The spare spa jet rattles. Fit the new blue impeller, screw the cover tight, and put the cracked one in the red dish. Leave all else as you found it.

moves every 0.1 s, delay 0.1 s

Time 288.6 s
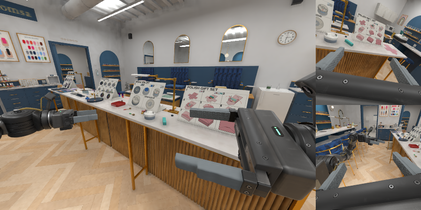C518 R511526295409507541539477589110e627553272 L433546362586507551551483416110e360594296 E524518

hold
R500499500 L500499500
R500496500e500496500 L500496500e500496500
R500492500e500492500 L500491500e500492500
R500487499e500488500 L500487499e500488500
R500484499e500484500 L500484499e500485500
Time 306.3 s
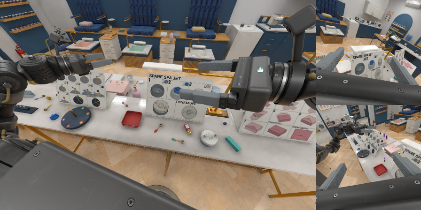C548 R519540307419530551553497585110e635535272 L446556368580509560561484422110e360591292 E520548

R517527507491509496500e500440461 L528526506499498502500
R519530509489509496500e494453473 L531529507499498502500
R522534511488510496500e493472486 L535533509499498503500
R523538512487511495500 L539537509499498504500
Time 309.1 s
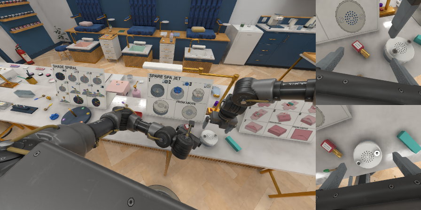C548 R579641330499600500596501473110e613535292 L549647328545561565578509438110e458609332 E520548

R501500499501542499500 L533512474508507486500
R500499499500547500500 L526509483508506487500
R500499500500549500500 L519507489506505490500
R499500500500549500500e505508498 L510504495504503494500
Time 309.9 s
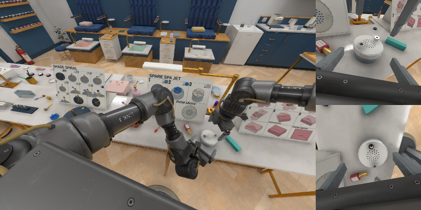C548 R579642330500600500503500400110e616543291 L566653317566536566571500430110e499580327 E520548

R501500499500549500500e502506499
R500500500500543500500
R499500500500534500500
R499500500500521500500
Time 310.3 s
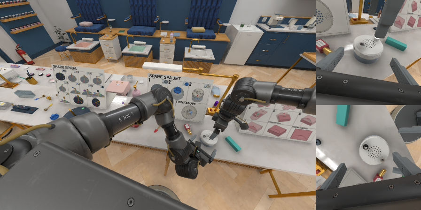C548 R579642330500600500439500421110e617547291 L566653317566536566571500430110e498580327 E520548

R500499500500509500500
hold
R500500500
hold
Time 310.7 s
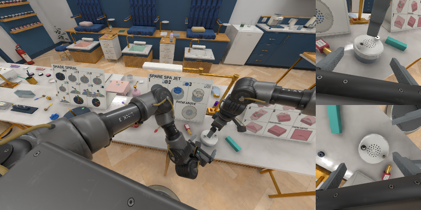C548 R579642330500600500425500434110e618548290 L566653317566536566571500430110e498580327 E520548

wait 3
R499500500
hold
hold
R499501499500500500496 L500502501
R496508496 L504509504
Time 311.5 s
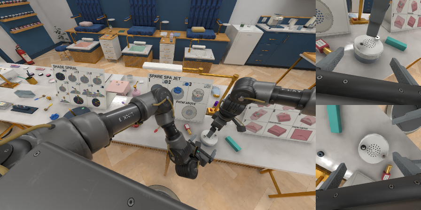C548 R579642330500600500425500434110e618548290 L566653317566536566571500430110e498580327 E520548

R494517493500501499495 L508517507501500500500
R493523492 L511520511
R494523493 L513518514500500500496
R496520495 L513514514
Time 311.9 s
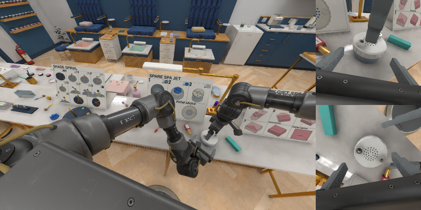C548 R577648328501600500425501434105e617553291 L569659320566535567571500430110e500582325 E520548

R498516498 L512509513500500500494
R499514499500500500497 L511506512
R500512500500500500497 L510505510
R500508500 L506503505
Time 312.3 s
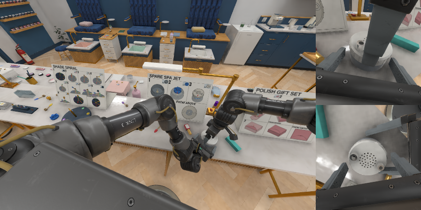C548 R576656327501600500425501434102e616558292 L574663326565535567571500430104e501585323 E520548

hold
L500499500
R500499500500500500477 L500499500500500500475
hold
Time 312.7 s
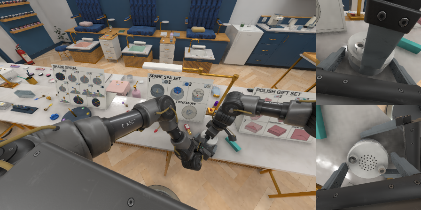C548 R576658327501600500425500434102e616560292 L576664327566535567571500430104e501586322 E520548

hold
hold
hold
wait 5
R500499500500493500500
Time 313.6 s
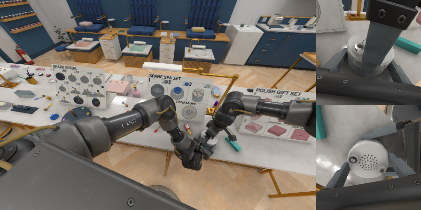C548 R576658327501600500425500434092e616560292 L576664327566535567571500430090e501586322 E520548

R500499500500485500500
R500499499500475500500e498491502
R500499499500466500500
R500499499500456500500
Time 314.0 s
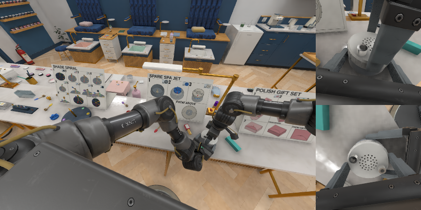C548 R576658327500600500442501418092e615558292 L576664327564535568572500431090e500587322 E520548

R500499499499448500500
R499499499500444500500e495486505
R499499499500445500500
R500499499500445499500
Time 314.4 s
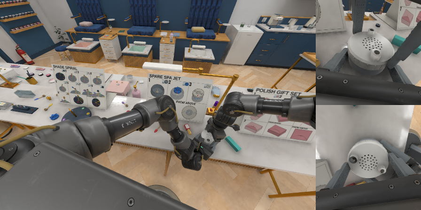C548 R576657327500600501513501401092e614554293 L576664327566535567571500430090e501585322 E520548

R500499500500446499500
R500499500500445500500e496494502
R499499500500445500500
R500499499500444500500e500497500
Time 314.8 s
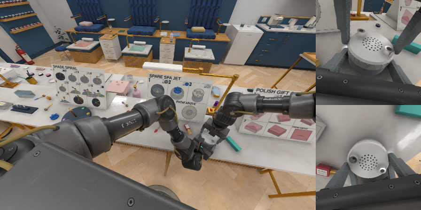C548 R576658327500600501580500440092e612550294 L576664327565536567571500430090e501586322 E520548

R499499499500445500500e499501500
R499499500500445500500e502501499
R499499500500446500500e500500500
R499499500500446500500e500500500
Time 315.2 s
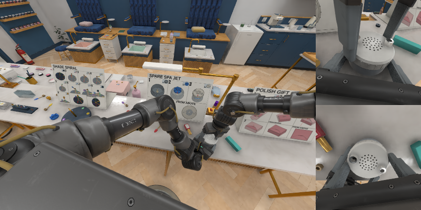C548 R576657327500600501599500515092e612549294 L576664327565535567571500430090e501585322 E520548

R499499499500447500500e500500500
R499499499500454500500
R499500499500466500510e501498500
R499500499500481500508
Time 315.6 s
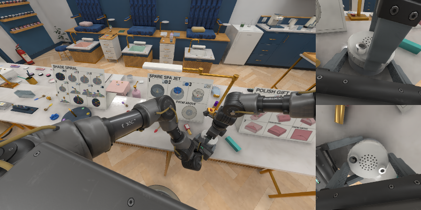C548 R576657327500600500566500575092e612549294 L576664327565535567571500430090e501586322 E520548

hold
hold
R501500500500502500500
R501499500500514500500
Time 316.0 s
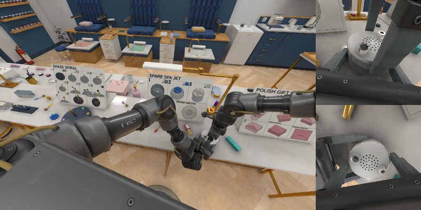C548 R576657327500600500557500582100e612548294 L576664327565536567571500430090e501585322 E520548

R500499500500528500500
R499499500500542500500
R500499500500550500500
R500499500500555500500
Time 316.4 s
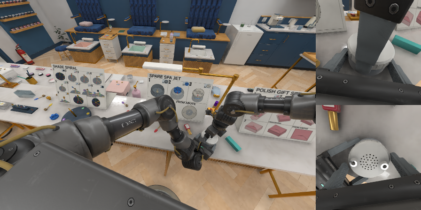C548 R576656327500600500588500548100e613551294 L576664327565536567571500430090e501585322 E520548

R500499500500556500500
R500500500500557500500
R500500500500557500500
R500500499500556500500e502509498
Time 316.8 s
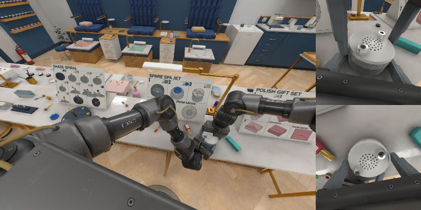C548 R576656327500600501595501470100e616556292 L576664327565536567571500430090e501585322 E520548

R500500500500556500500
R499500500500556500500
R500501500500556500500
R500500500500556500500e501507499
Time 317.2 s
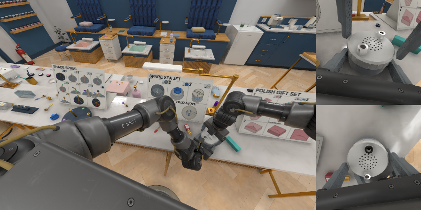C548 R576657327500600501543501410100e617561291 L576665327565536567571500430090e501586322 E520548

R500501500499557500500e499500501
R499501500499556500500
R499500500500555500500e499502500
R500501499500545500500e499497501
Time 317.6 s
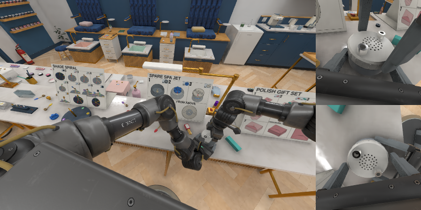C548 R576657327500600500464500407100e617563290 L576664327565535567571500430090e501585322 E520548

R500500499500533500500
R500500499500519500500
hold
R500500500
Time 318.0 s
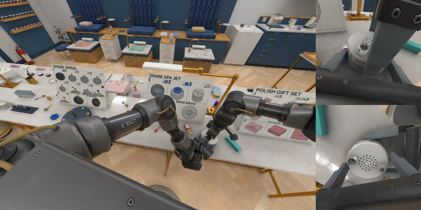C548 R576657327500600500429500429100e617563290 L576664327565535567571500430090e501585322 E520548

R499500500500499500479
hold
hold
hold
